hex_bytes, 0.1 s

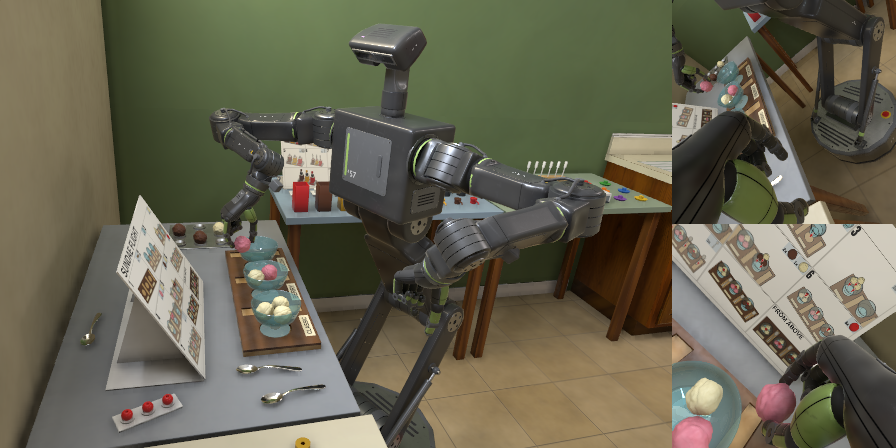R -208 570 1237, 13 99 8, -88 15 -44, 24, tips 15 20 124, 15 72 125, 7 45 63, -11 43 56, -22 42 51. L 194 490 785, 0 100 0, 28 0 -96, 28, tips 15 -17 124, 16 -77 125, 6 -44 74, -10 -40 66, -21 -39 59. Base. Camera 722, 3 38 93, 100 -8 0

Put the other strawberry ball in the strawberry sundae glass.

92C79883C7F37F0799E9C800800800800800800800800800800800800800800800802805802800800800B4B800800800800800800800800800800800800800800800800800800
